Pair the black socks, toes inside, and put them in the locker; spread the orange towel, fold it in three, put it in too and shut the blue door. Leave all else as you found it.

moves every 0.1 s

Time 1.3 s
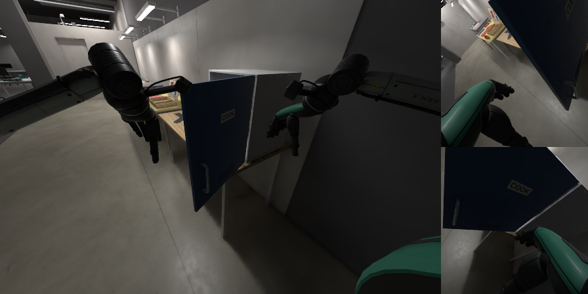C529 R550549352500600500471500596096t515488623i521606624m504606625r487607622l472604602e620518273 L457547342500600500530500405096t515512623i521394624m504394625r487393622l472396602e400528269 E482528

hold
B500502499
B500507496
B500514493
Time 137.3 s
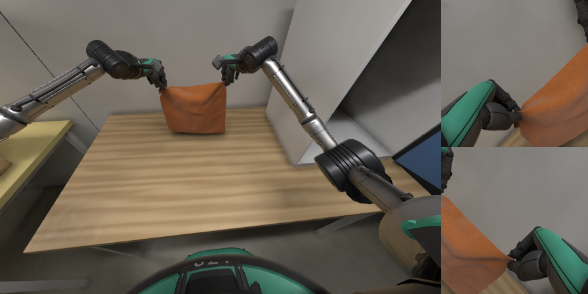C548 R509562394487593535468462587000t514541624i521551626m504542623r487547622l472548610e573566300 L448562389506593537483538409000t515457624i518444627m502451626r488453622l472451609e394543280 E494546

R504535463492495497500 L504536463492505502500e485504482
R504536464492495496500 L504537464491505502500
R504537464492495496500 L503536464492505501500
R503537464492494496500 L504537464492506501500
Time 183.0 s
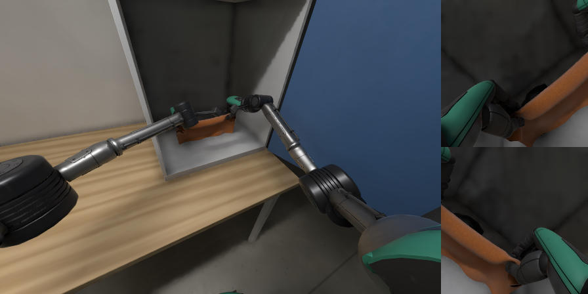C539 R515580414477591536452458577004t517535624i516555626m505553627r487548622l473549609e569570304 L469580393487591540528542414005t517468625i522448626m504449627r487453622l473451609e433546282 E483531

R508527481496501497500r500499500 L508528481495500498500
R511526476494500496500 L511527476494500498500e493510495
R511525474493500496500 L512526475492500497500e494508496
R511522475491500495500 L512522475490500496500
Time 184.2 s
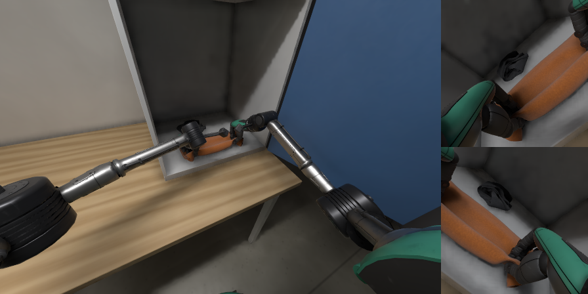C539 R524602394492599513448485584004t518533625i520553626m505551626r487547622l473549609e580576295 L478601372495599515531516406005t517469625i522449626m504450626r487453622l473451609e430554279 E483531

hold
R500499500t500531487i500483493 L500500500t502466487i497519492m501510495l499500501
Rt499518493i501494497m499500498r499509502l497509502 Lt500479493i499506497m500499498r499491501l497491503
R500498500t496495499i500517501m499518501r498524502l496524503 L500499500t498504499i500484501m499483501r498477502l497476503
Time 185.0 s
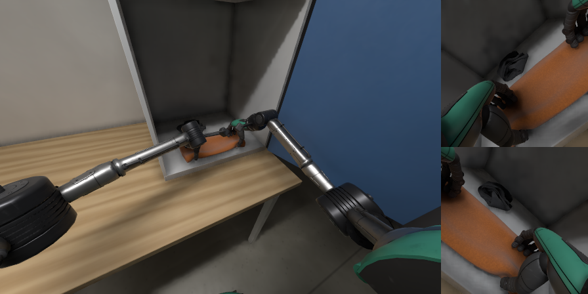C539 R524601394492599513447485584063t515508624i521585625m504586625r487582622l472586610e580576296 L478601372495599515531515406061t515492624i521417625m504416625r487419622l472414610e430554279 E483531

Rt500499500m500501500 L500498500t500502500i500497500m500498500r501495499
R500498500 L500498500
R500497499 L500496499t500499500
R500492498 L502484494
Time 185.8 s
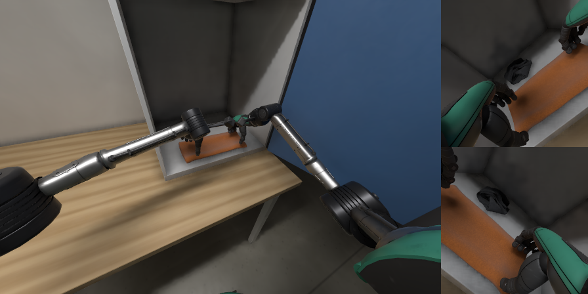C539 R525593392492599513447485584063t515508625i521586625m504586625r488586622l472589609e582575296 L482586363496599515531515406062t515492624i521415626m504415625r487414622l472412609e426549279 E483531

R505482490 L515476456497500499500
R506483488 L512485451496500499500e487499495
R506483486 L507491449496501499500e485500493
R507485483 L495495449495504499500e476503488
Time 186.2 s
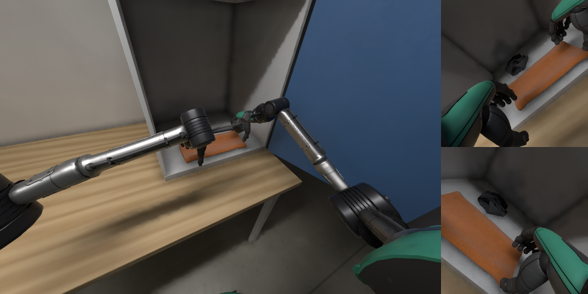C539 R528587386492599513447485584063t515508625i521586625m504586625r488586622l472589609e586574294 L486580343497599511530511405062t515492624i521415626m504415625r488414622l472412609e420549277 E483531

R508486482 L484497450494507499500e467505482
R509489480 L474500451493508499500e461505475
R510489480499500500500 L468500453494509499500e458503468
R511492478 L463501457494509499500e456501462
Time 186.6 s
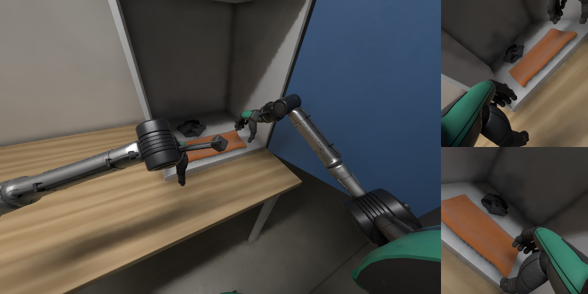C539 R531582378492599513448485584063t515508625i521586625m504586625r488586622l472589609e592573290 L475579323499600504519504402062t515492624i521415626m504415625r487414622l472412609e405551267 E483531

R511495477498500499500 L460502462495509499500e456500456
R511496477 L455503470496509499500e457497449
R511496478 L449504478498509500500e459493442
R511497477 L445505484499508500500e463488437
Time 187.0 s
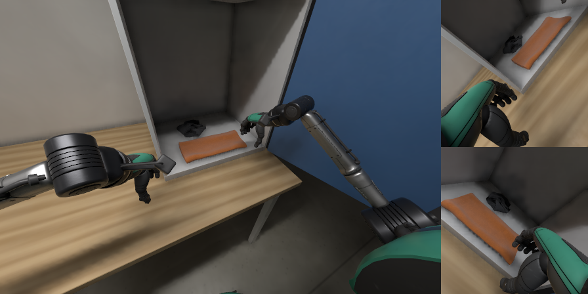C539 R536580369493599512448486584063t515508625i521586625m504586625r488586622l472589609e599573284 L456581312500600501506501400062t515492624i521415626m504415625r488414622l472412609e387549247 E483531

R511497476499500499500 L444505487499508500500
R512497476498500499500 L444504487499508500500
R512498476 L444504486500508500500
R511498477 L445505483500508499500
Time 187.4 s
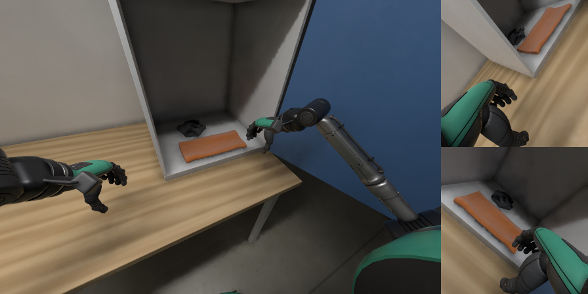C539 R541579359493599510447488584063t515508625i521586625m504586625r488586622l472589609e606572277 L433583307500600500495500400062t515492624i521415626m504415625r488414622l472412609e376542221 E483531

R511497477499500499500 L445505482500508499500
R512497477498500499500 L445504482500508500500
R511497478 L448504483500507500500
R507499486 L467502489500504500500
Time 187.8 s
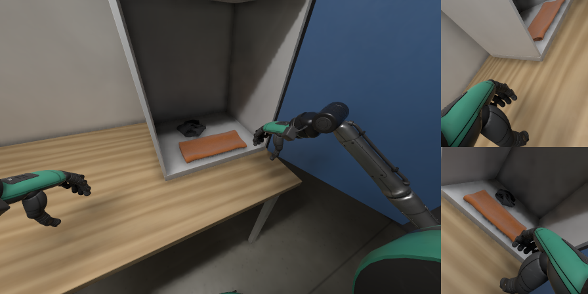C539 R545578350494599509448489584063t515508625i521586625m504586625r488586622l472589609e610571269 L411584300501600500484500401062t515492624i521415626m504415625r487414622l472412609e376532199 E483531

L487501496
hold
hold
hold
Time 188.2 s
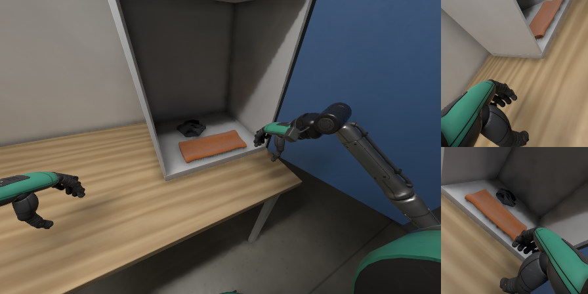C539 R545578349494599509447490584063t515508625i521586625m504586625r488586622l472589609e611571268 L410585299500600500484500401062t515492624i521415626m504415625r488414622l472412609e377531196 E483531

R500499499500500499500
hold
L501499500
hold
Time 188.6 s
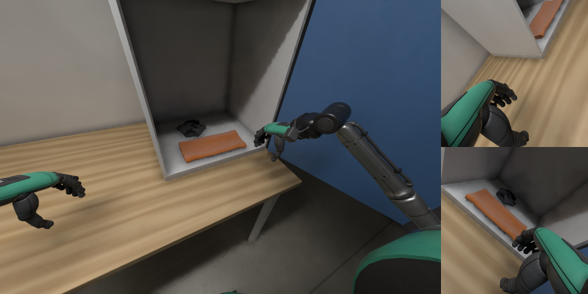C539 R545578349495600509447490584063t515508625i521586625m504586625r488586622l472589609e611571268 L410584299500600500484500401062t515492624i521415626m504415625r488414622l472412609e377531196 E483531

hold
hold
B499499500
B495495501
B489491503
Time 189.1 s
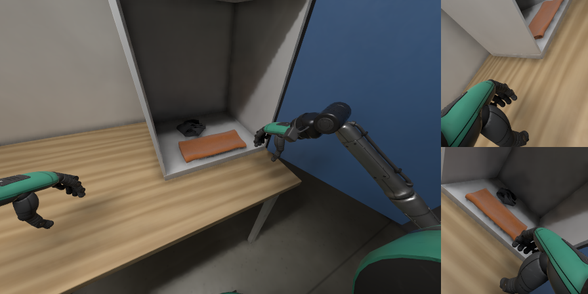C539 R545578349495600508447490584063t515508625i521586625m504586625r488586622l472589609e611571268 L410585299501600500484500401062t515492624i521415626m504415625r488414622l472412609e377531196 E483532

B483486505
B478482507
B473478508
B469474509
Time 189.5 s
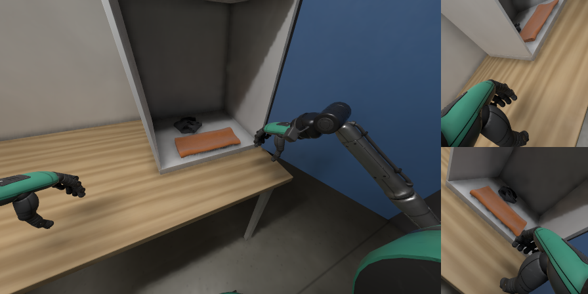C539 R545578349495600508447490584063t515508625i521586625m504586625r488586622l472589609e610571269 L410584299501600500484500401062t515492624i521415626m504415625r488414622l472412609e375531198 E483531

B464470510
B461467512
B458465513
B456464514
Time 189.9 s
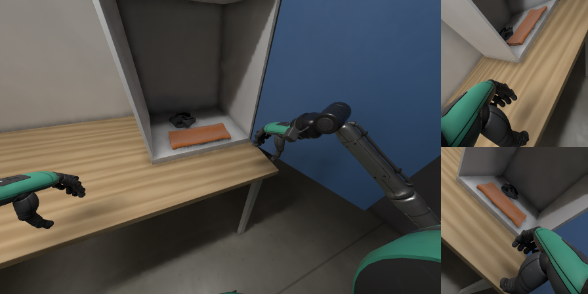C539 R545578349495600509447490584063t515508625i521586625m504586625r488586622l472589609e609571270 L410584299500600500484500401062t515492624i521415626m504415625r488414622l472412609e374531199 E483531

B454462514
B453462514
B453461513
B455462513
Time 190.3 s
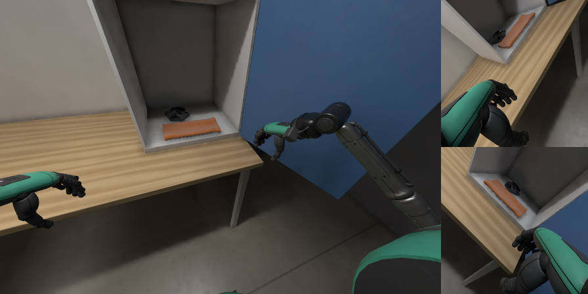C539 R545578349495599509447490584063t515508625i521586625m504586625r488586622l472589609e608571270 L410584299500600500484500401062t515492624i521415626m504415625r488414622l472412609e374531199 E483531

B457463513
B459466513
R499500501 B461469511
B465472510
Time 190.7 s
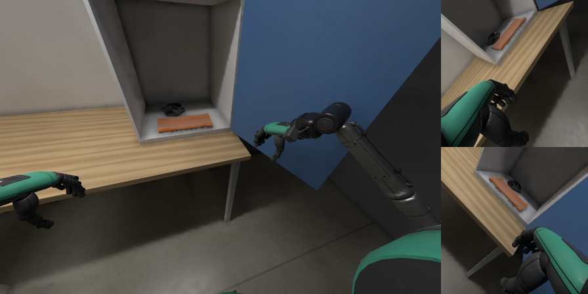C539 R545578349495599509447490584063t515508625i521586625m504586625r488586622l472589609e609571270 L410584299500600500484500401062t515492624i521415626m504415625r488414622l472412609e374531198 E483531

B470475509
B475479508
B479483506
B485488504
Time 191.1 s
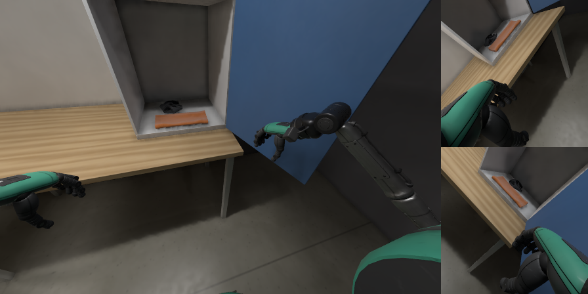C539 R545578349495599509447490584063t515508625i521586625m504586625r488586622l472589609e610571269 L410584299500600500484500401062t515492624i521415626m504415625r488414622l472412609e375531197 E483531

B491493503
hold
hold
L499501501
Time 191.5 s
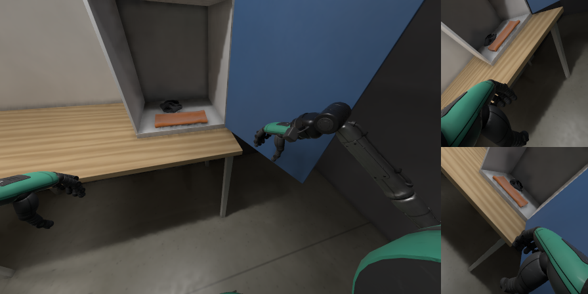C539 R545578349495600509447490584063t515508625i521586625m504586625r488586622l472589609e611571268 L410584299500600500484500401062t515492624i521415626m504415625r488414622l472412609e377531196 E483531

hold
hold
hold
hold
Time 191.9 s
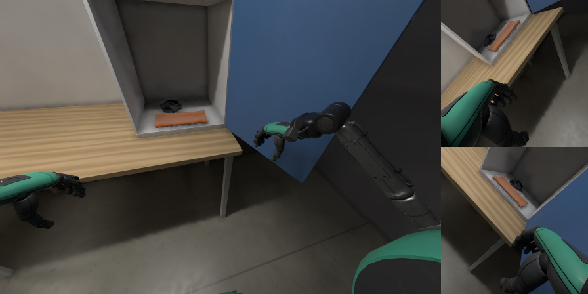C539 R545578349495599509447490584063t515508625i521586625m504586625r488586622l472589609e611571269 L410584299500600500484500401062t515492624i521415626m504415625r488414622l472412609e376531196 E483531

hold
R507514486t500504500i500496500m500496500r500497500l500497500
R516529471500501500500t500509500i500490500m500490500r500491500l500492500
R521536463t500511500i500488500m500488500r500488500l500489500
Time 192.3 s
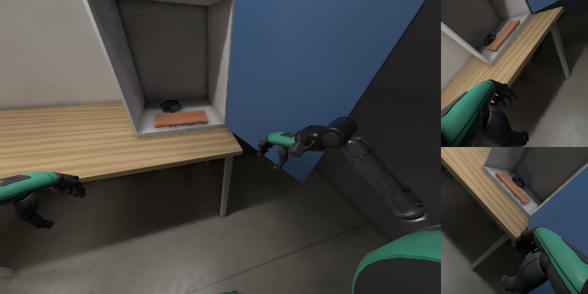C539 R549586342495599509448490585051t515513625i521579625m504579625r488581622l473583610e611575259 L410585299501600500484500401062t515492624i521415626m504415625r488414622l472412609e377531196 E483532

R521535463t500511500i500488500m500488500r500488500l500490499
R520536463500501499500t500510500i500488500m500488500r500487499l500490500
R520536464t500510500i500488500m500489500r500488499l500489500
R524532466t500510500i500495500m500494500r500494500l500493500
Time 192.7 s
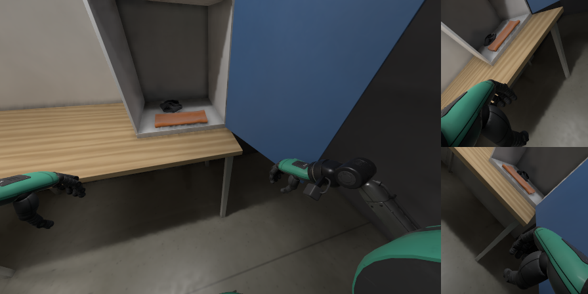C539 R557600327495599509449489585024t515525625i521565625m504565626r488565621l472569609e607582233 L410584299501600500484500401062t515492624i521415626m504415625r488414622l472412609e377531196 E483531

R529526469t500504500i500496500m500496500r500496500l500495500
R536517473499498500500t500505500l500497500
R542510477499496500500t500504498i500496499m500497499
R547503481499495499500t500502500i500499500m500499500l500498500
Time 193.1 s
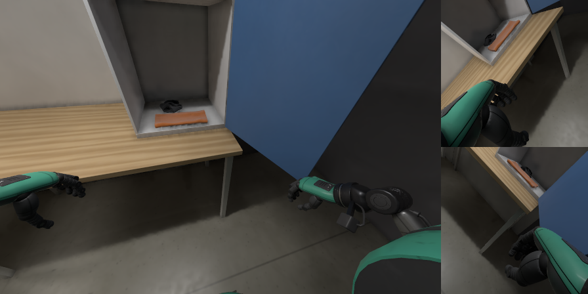C539 R572607316494599509445490583015t515532624i521561625m504562625r488563622l472565609e602578213 L410584299500600500484500401062t515492624i521415626m504415625r488414622l472412609e377531196 E483531

R549498485500495500500
R547491493502494502500
R545485501504492504500
R541477512506491505500
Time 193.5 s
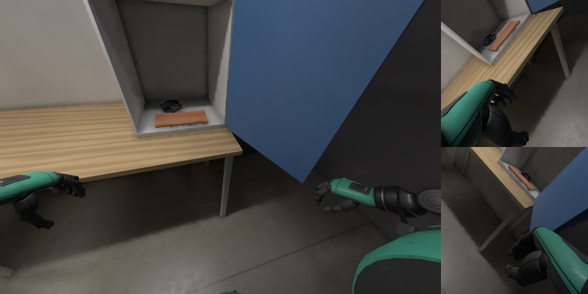C539 R589603313491599511439485578016t515531625i521562625m504562626r488563622l472565609e603575209 L410584299500600500484500401062t515492624i521415626m504415625r488414622l472412609e377531196 E483531

R538472519507491507500
R535468523508491507500
R532466524509491508500
R525464525508492508500
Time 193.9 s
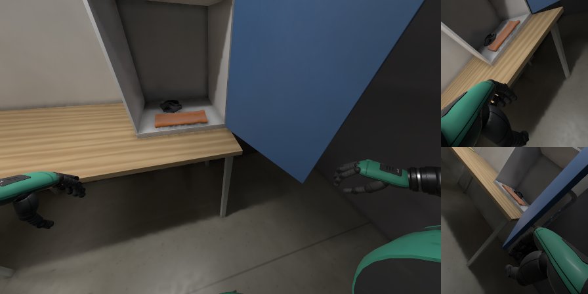C539 R605589323476595522431468565016t515531625i521562625m504562626r488563622l472565609e609575222 L410584299500600500484500401062t515492624i521415626m504415625r488414622l472412609e377531196 E483531

R517461526507492508500
R507458526506493508500
R501455526506494508500
R497454526506495508500
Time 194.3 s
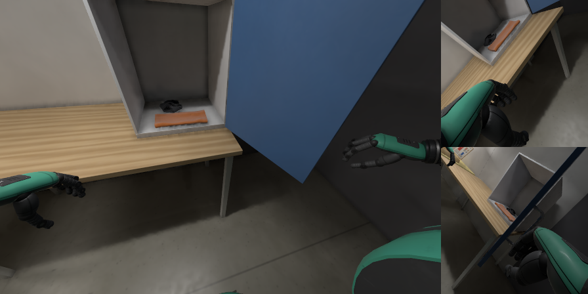C539 R607571334463589527430454555016t515531625i521562625m504562626r488563622l472565609e616571237 L410584299500600500484500401062t515492624i521415626m504415625r488414622l472412609e377531196 E483531

R496454527507495508500e511482532
R496455527507494509500e511479531
R496455526506494509500e509477531
R492457526506494509500e507477530
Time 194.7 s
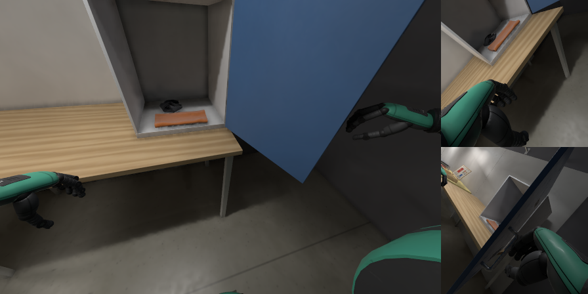C539 R605551345450581531432441545016t515531625i521562625m504562626r488563622l472565609e620563251 L410584299500600500484500401062t515492624i521415626m504415625r488414622l472412609e377531196 E483531

R487459526506494508500
R479466526506494509500
R471470525505494509500
R464474524505494509500
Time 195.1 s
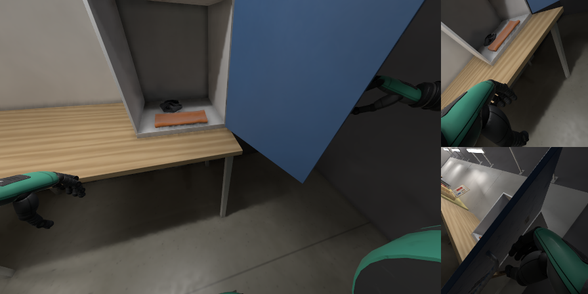C539 R595537356438572532436430534016t515531625i521562625m504562626r488563622l472565609e622553261 L410584299500600500484500401062t515492624i521415626m504415625r488414622l472412609e377531196 E483531

R463478522505494509500
R475487514
R490496506501499503500
hold
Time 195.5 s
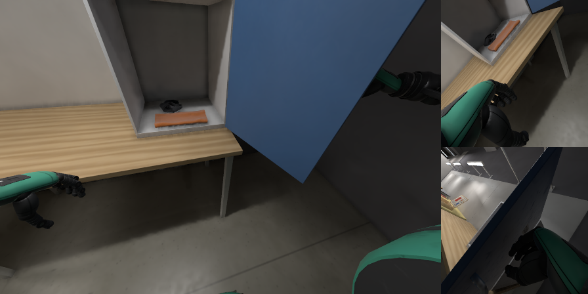C539 R587532361432567531440426528016t515531625i521562625m504562626r488563622l472565609e622548266 L410584299500600500484500401062t515492624i521415626m504415625r488414622l472412609e377531196 E483531

hold
hold
hold
R499499499
R499499499
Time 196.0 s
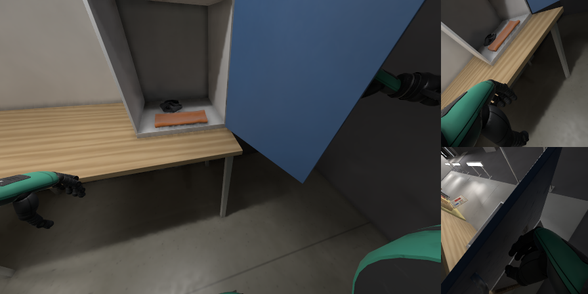C539 R587532361432566531440425528016t515531625i521562625m504562626r488563622l472565609e622549266 L410584299500600500484500401062t515492624i521415626m504415625r488414622l472412609e377531196 E483531

hold
hold
Re498505502
Re495511504
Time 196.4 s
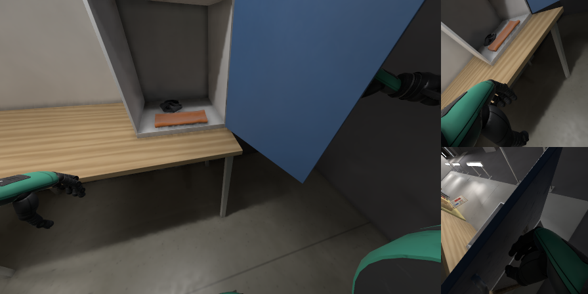C539 R587532361432566531440425528016t515531625i521562625m504562626r488563621l472565609e622549266 L410584299500600500484500401062t515492624i521415626m504415625r488414622l472412609e377531196 E483531

Re491517509
Re489518510
Re488518511
Re487518512
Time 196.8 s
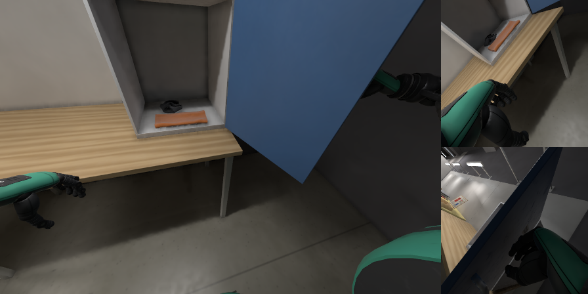C539 R586532361432566531440425528016t515531625i521562625m504562626r488563622l472565609e618557271 L410585300500600500484500401062t515492624i521415626m504415625r488414622l472412609e377531196 E483531

R500500500e486518513
R500500500501500500500e485517514
R495500498501499501500e485516511
R486500493502496504500
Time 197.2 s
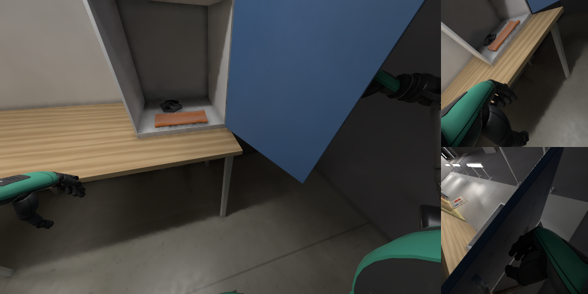C539 R585532361431565531441424527016t515531625i521562625m504562626r488563622l472565609e612564276 L410584299500600500484500401062t515492624i521415626m504415625r488414622l472412609e377531196 E483531

R477500488502496504500
R471500485501500502500
R467500482500503501500
R465500480500504500500
